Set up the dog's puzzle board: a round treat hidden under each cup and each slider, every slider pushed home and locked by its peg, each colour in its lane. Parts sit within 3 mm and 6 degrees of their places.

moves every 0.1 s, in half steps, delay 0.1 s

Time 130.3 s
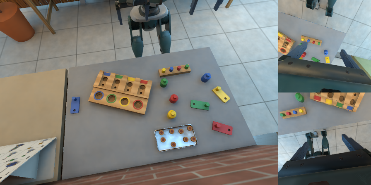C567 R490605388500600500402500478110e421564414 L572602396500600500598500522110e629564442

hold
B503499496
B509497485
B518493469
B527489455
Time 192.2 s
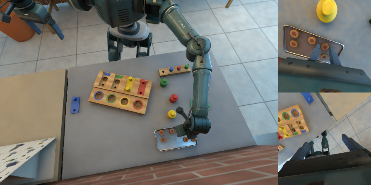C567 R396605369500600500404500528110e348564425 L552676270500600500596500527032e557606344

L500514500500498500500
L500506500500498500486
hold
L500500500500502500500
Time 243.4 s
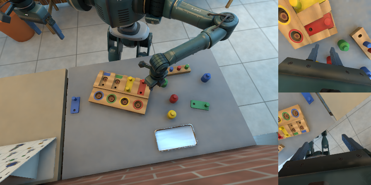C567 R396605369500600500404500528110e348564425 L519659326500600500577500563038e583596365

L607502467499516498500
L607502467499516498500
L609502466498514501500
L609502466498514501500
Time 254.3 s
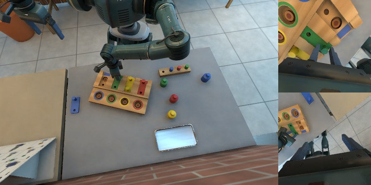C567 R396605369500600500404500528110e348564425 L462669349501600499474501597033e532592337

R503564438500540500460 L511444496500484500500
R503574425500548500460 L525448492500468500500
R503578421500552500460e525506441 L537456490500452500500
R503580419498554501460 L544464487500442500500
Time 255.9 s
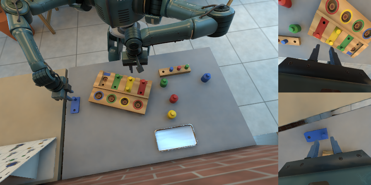C567 R399666318500600500489500599038e370587382 L492642341500600500400500493033e566581353

hold
hold
R500500500
hold
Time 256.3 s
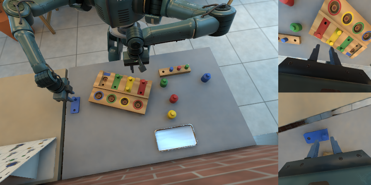C567 R399668317500600500489500599038e370588382 L493641341500600500400500491033e567581354

hold
R498516501500502500500
R496530501500504500500
R496536501
R500530500500500500475
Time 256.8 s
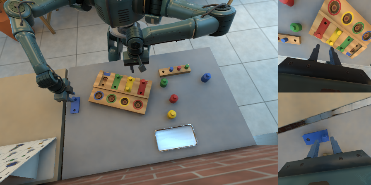C567 R399670318500600500490500600038e370589382 L493641341500600500400500491033e567581354

R500518500
R500508500
hold
hold
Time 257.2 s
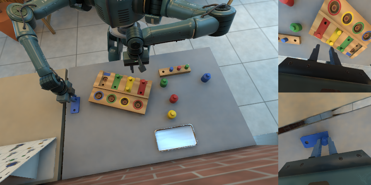C567 R398675317500600500491500600021e371592381 L493641341500600500400500491033e567581354

R501480502
R504456507500502500500
R523438524500504500490
R542436549500508500500
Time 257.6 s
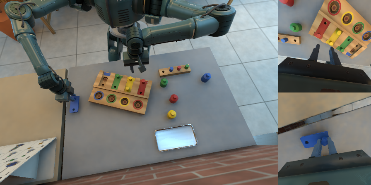C567 R399671318500600500491500600021e370589382 L493642341500600500400500491033e567581354

R555448566500512500500e492440526
R565464575502512499500e499446521
R569478582502512499500e503456516
R570486584502514499500e504462513
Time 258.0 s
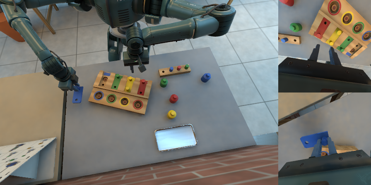C567 R409661331500600500498500600020e368578387 L493642341500600500400500491033e567581354

R570492584499514498500e511466509
R570494584499514498500e519464506
R570492584502514499500
R569492582502514499500
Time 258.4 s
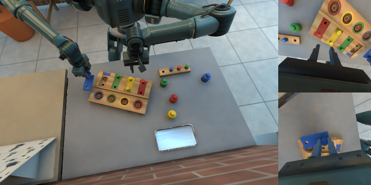C567 R424659349500600499508501600020e371570389 L493642341500600500400500491033e567581354

R571496582502512499500
R569498582502512499500
R569502581500512500500
R562508574500512500500e561474486
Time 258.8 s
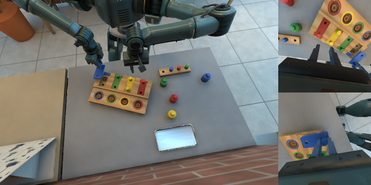C567 R439658366500600500518500598020e379564388 L493641341500600500400500491033e567581354

R546518556502510499500e553484487
R528522535501506497500
R512518517
R504510505
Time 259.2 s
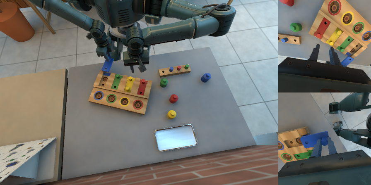C567 R448661378500600500524500597020e390560385 L493642341500600500400500491033e567581354

hold
hold
hold
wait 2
R501510504
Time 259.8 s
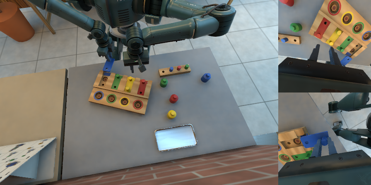C567 R449662379500600500524500597020e390561384 L493641341500600500400500491033e567581354

R504522505501502502500
R504526505
R503522501
R500516494
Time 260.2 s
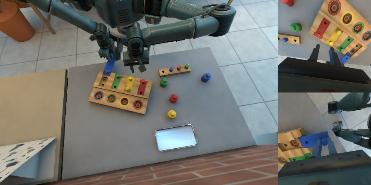C567 R450666380499600500525500597020e393562382 L493642341500600500400500491033e567581354

R497508484502500499500
R495504478
R493502479
R492502477
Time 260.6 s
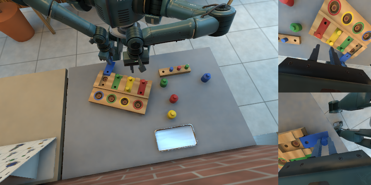C567 R449668376500600501525499597020e392565381 L493641341500600500400500491033e567581354

R492502475
R492502471498502501500
R491502467
R489502461
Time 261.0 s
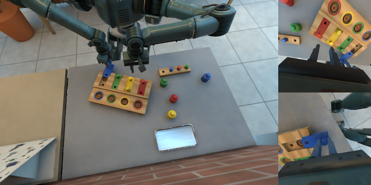C567 R447668371499600500526500597020e391566381 L493642341500600500400500491033e567581354

R488502458
R488502458
R489502459500500500500
R489502461
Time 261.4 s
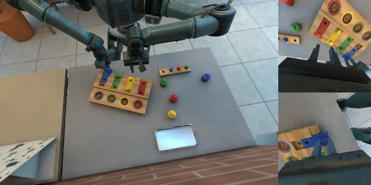C567 R445668362499600500526500597020e388569380 L493641341500600500400500491033e567581354

R491502467
R492502477
R494502483e506498498
Re506496500
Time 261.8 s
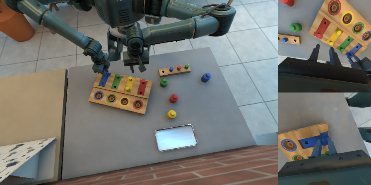C567 R444668356500600500525500597020e387571380 L493641341500600500400500491033e567581354

hold
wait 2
R500500500500500500500
hold
hold
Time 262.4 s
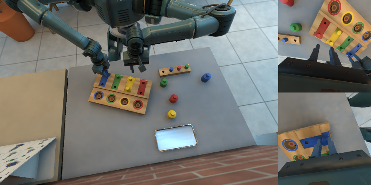C567 R443668355500600500525500597020e387571380 L493641341500600500400500491033e567581354

hold
R500500500500500500512
hold
hold
R500502500499502503500
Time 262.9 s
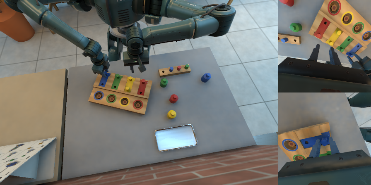C567 R443668355500600500525500597033e387571380 L493641341500600500400500491033e567581354

hold
R500500500500500500500
hold
hold
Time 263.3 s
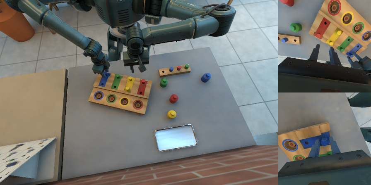C567 R443668355499600500526501597032e388570380 L493641341500600500400500491033e567581354

hold
R498472501 L522508510502498499505
R492442501 L545516521504496499500
R471420508 L568522532504494501500
